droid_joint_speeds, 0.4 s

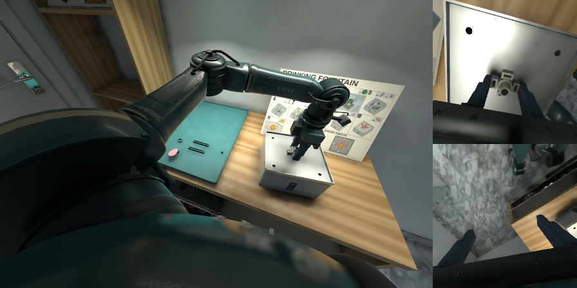R joints -4 118 34 124 -50 96 -134, 295 -294 320, 0 0 -100, 0 100 0, 110. L joints 95 22 -99 80 -84 84 -2, 518 85 109, -1 0 -100, -87 -50 0, 47. Torso joints 354. Base. Head 43 46. Camera 88 56 484, 51 48 -71, 69 -73 0

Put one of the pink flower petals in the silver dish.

[0.00, 0.00, 0.00, 0.00, 0.00, 0.00, 0.00, 0.00, 0.01, 0.00, 0.00, 0.00, 0.01, 0.01, 0.00, 0.44, 0.000, 0.000, 0.000, 0.000, 0.00, 0.00]
